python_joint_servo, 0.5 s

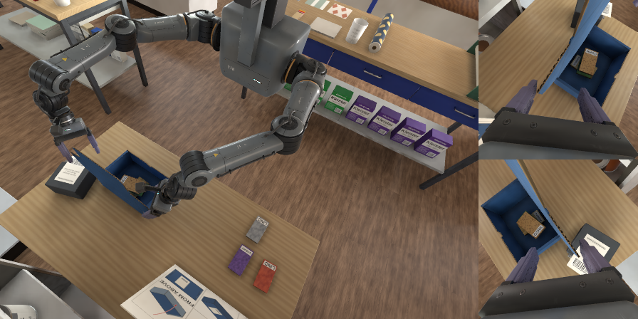R joints 100 30 -109 41 -65 37 -132, 707 -299 179, 22 41 -88, 89 -46 1, 80. L joints 94 14 -99 53 -53 22 -108, 709 24 168, 25 -52 -82, -91 -42 0, 80. Torso joints 355. Base. Camera 853 360 944, -51 -20 -84, -53 84 12
right.servo_j([1.741, 0.518, -1.909, 0.722, -1.143, 0.646, -2.312])
right.gripper.move(0.080)
left.servo_j([1.642, 0.248, -1.725, 0.916, -0.919, 0.376, -1.888])
left.gripper.move(0.080)
torso.move(0.355)
base.move(0.000, 0.000, 0.000)

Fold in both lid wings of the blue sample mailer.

right.servo_j([1.740, 0.518, -1.908, 0.722, -1.142, 0.645, -2.311])
right.gripper.move(0.032)
left.servo_j([1.642, 0.250, -1.725, 0.919, -0.919, 0.374, -1.887])
left.gripper.move(0.016)
